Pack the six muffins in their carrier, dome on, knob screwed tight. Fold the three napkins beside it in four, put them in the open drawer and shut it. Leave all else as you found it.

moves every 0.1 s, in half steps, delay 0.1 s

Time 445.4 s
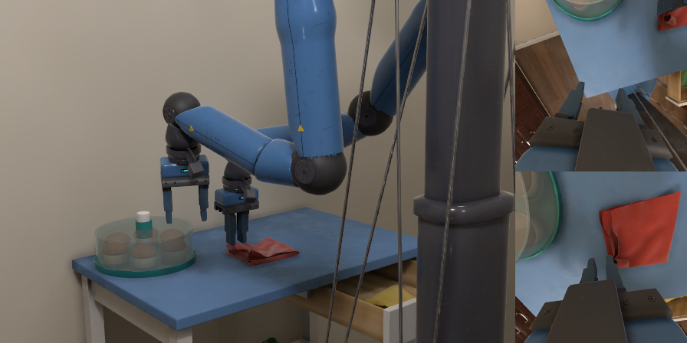C512 R486640687495600507584500555020e562560659 L463610631498598517599499517060e528573576

R515498502497474497500
R518498503499470496500
R517498504499466496500
R518500503497466497500
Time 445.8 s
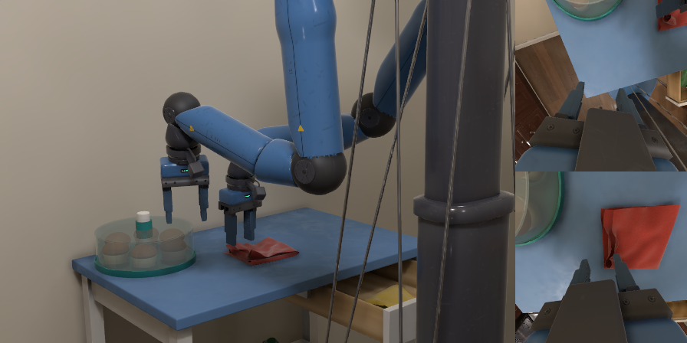C512 R489639687496600505570499571045e565562659 L463610631498598517599499517060e528573576

R518498503497466497500
R518498503497466497500
R517498501497466497500
R520498501497466497500
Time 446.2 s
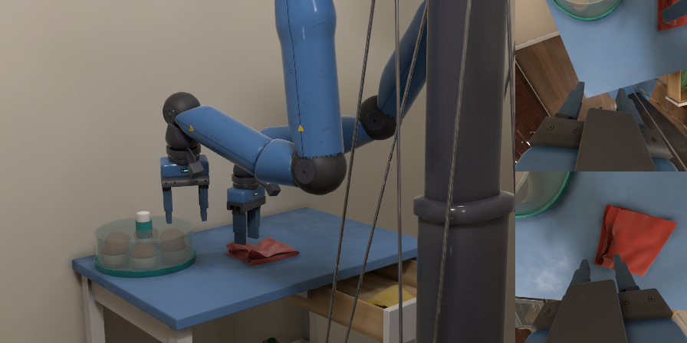C512 R493639688497600502549499587045e568563659 L463610631498598517599499517060e528573576

R518500503497466497500
R517500504497466497500
R517500504499466496500
R518502503500466497500
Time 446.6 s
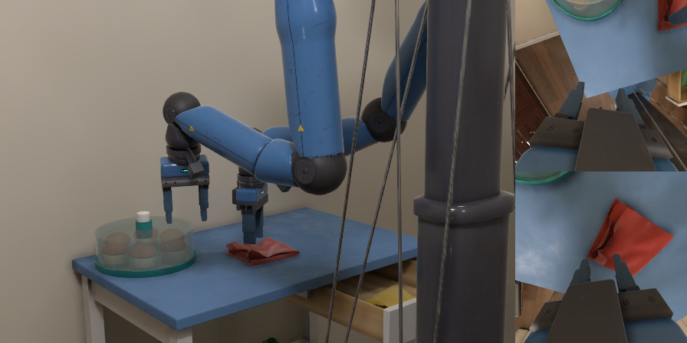C512 R497639689499600500524500597045e570564659 L463610631498598517599499517060e528573576

R518504503500466500500
R518506503500466500500
R517506504503466500500
R515506505503466500500
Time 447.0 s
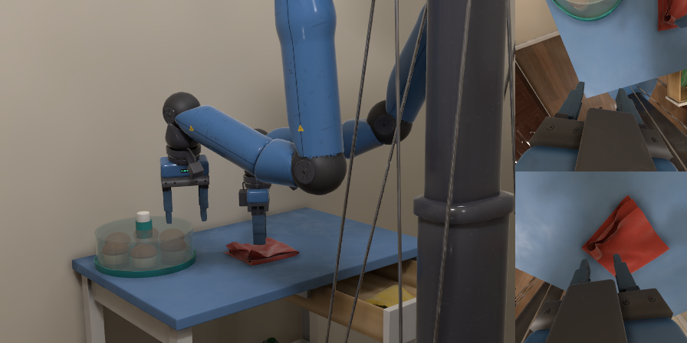C512 R501640689500600501497499600045e574566658 L463610631498598517599499517060e528573576

R515506502500466500500
R514506504501466502500
R517508504503466500500
R517508504503468500500
